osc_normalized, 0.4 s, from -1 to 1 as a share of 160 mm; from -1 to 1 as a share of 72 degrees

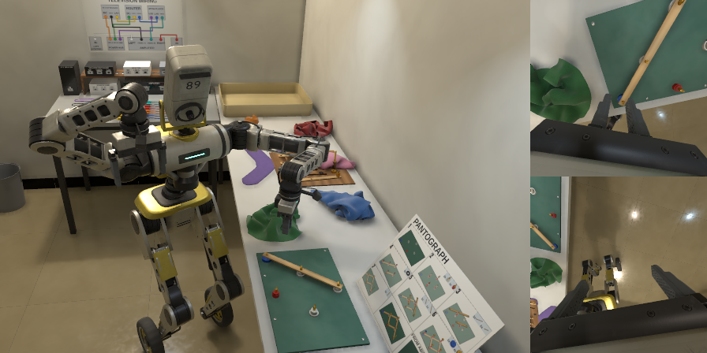R 330 -269 422, 0 0 -100, 0 -100 0, 110. L 434 161 141, 0 -1 -100, 59 -81 1, 27. Base. Camera 1281 -598 999, -68 53 -51, 59 81 5

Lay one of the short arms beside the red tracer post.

[0.000, 0.000, 0.000, 0.000, 0.000, 0.000, -1.00, -0.140, 0.563, 0.011, 0.003, 0.004, 0.441, 0.51, 0.000, 0.000, 0.000]
